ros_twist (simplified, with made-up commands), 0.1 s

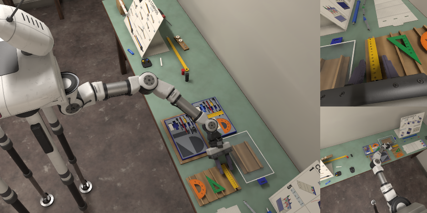R 844 -401 808, 6 -82 -57, -100 -7 0, 42. Base. Camera 322 -977 2186, 20 59 -78, 94 -34 -1

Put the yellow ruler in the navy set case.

twist: {linear: {x: -0.001, y: -0.001, z: 0.004}, angular: {x: 0.04, y: -0.01, z: 0.00}}
gripper: {position: 0.042}
cmd_vel: {linear: {x: 0.000, y: 0.000}, angular: {z: 0.00}}
